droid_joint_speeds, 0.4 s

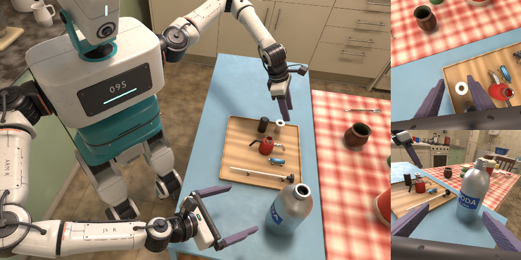R joints 83 23 -106 84 -20 16 -81, 535 129 952, 18 91 -39, 98 -19 1, 128. L joints 61 110 -74 121 -107 58 51, 357 555 931, 36 22 -91, 52 -85 0, 54. Torso joints 367. Base. Camera 695 -150 1677, -50 38 -78, 60 80 0

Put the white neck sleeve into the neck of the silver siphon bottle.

[-0.61, -0.20, 0.68, -0.26, -0.05, -0.27, -0.37, 0.00, 0.00, 0.00, 0.00, 0.00, 0.00, 0.00, 0.00, 0.58, 0.000, 0.000, 0.000, 0.000]
